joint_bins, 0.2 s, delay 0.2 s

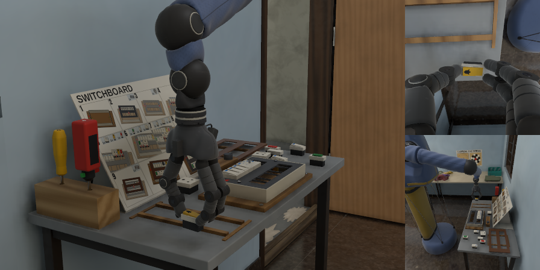R joints 79 11 -109 96 -69 -13 4, 638 96 66, 0 1 -100, -99 17 0, 40, tips 0 -31 176, 15 30 178, -15 31 178. Torso joints 814. Camera 136 995 467, 46 -86 -23, -88 -47 -2

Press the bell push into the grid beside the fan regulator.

131 144 127 137 128 128 119 42 128 128 128 128 128 128 128 128 128 128
